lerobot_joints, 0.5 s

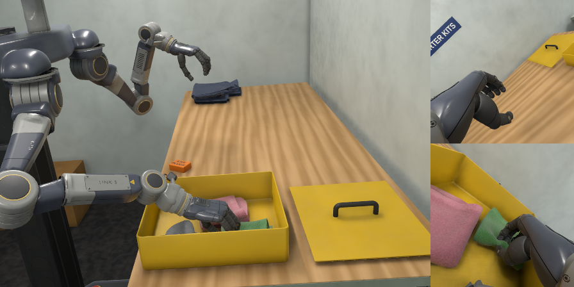R joints 79 62 -115 99 5 -32 66, 525 -296 31, 31 1 -95, 95 1 31, 9, tips 15 38 123, 21 61 125, 5 62 124, -13 58 122, -28 60 110. L joints 61 53 -29 123 60 -99 5, 449 285 330, 33 -8 -94, -91 24 -34, 46, tips 15 -16 124, 21 -77 126, 4 -78 126, -13 -78 121, -28 -80 109. Torso joints 587. Base. Camera 561 -1159 639, -5 93 -38, 100 2 -8
{"right_j1.pos": 79.4, "right_j2.pos": 61.5, "right_j3.pos": -115.2, "right_j4.pos": 98.7, "right_j5.pos": 4.9, "right_j6.pos": -32.3, "right_j7.pos": 65.6, "right_grip.pos": 9, "right_thumb_x.pos": 14.9, "right_thumb_y.pos": 37.6, "right_thumb_z.pos": 122.6, "right_index_x.pos": 20.8, "right_index_y.pos": 60.5, "right_index_z.pos": 124.8, "right_middle_x.pos": 4.6, "right_middle_y.pos": 62.4, "right_middle_z.pos": 123.9, "right_ring_x.pos": -12.7, "right_ring_y.pos": 58.0, "right_ring_z.pos": 121.9, "right_little_x.pos": -27.9, "right_little_y.pos": 60.3, "right_little_z.pos": 109.5, "left_j1.pos": 60.7, "left_j2.pos": 52.5, "left_j3.pos": -29.2, "left_j4.pos": 122.5, "left_j5.pos": 60.1, "left_j6.pos": -99.4, "left_j7.pos": 4.8, "left_grip.pos": 48, "left_thumb_x.pos": 14.5, "left_thumb_y.pos": -16.5, "left_thumb_z.pos": 124.1, "left_index_x.pos": 21.5, "left_index_y.pos": -76.7, "left_index_z.pos": 125.5, "left_middle_x.pos": 4.1, "left_middle_y.pos": -77.7, "left_middle_z.pos": 125.5, "left_ring_x.pos": -12.9, "left_ring_y.pos": -77.9, "left_ring_z.pos": 121.5, "left_little_x.pos": -27.7, "left_little_y.pos": -80.0, "left_little_z.pos": 109.5, "t1.pos": 587.0, "forward.pos": 0.0, "left.pos": 0.0, "turn_left.pos": 0.0}

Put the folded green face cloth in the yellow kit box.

{"right_j1.pos": 78.4, "right_j2.pos": 63.1, "right_j3.pos": -115.4, "right_j4.pos": 99.0, "right_j5.pos": 7.4, "right_j6.pos": -33.1, "right_j7.pos": 65.4, "right_grip.pos": 22, "right_thumb_x.pos": 14.8, "right_thumb_y.pos": 28.3, "right_thumb_z.pos": 124.0, "right_index_x.pos": 20.9, "right_index_y.pos": 65.3, "right_index_z.pos": 124.9, "right_middle_x.pos": 3.9, "right_middle_y.pos": 66.0, "right_middle_z.pos": 125.0, "right_ring_x.pos": -12.7, "right_ring_y.pos": 65.9, "right_ring_z.pos": 121.9, "right_little_x.pos": -28.0, "right_little_y.pos": 68.2, "right_little_z.pos": 109.5, "left_j1.pos": 60.7, "left_j2.pos": 52.5, "left_j3.pos": -29.2, "left_j4.pos": 122.5, "left_j5.pos": 60.0, "left_j6.pos": -99.4, "left_j7.pos": 4.8, "left_grip.pos": 48, "left_thumb_x.pos": 14.7, "left_thumb_y.pos": -16.3, "left_thumb_z.pos": 124.1, "left_index_x.pos": 21.4, "left_index_y.pos": -76.1, "left_index_z.pos": 125.5, "left_middle_x.pos": 4.1, "left_middle_y.pos": -77.7, "left_middle_z.pos": 125.5, "left_ring_x.pos": -12.8, "left_ring_y.pos": -78.1, "left_ring_z.pos": 121.5, "left_little_x.pos": -27.6, "left_little_y.pos": -80.2, "left_little_z.pos": 109.5, "t1.pos": 587.0, "forward.pos": -0.1, "left.pos": 0.2, "turn_left.pos": 0.0}
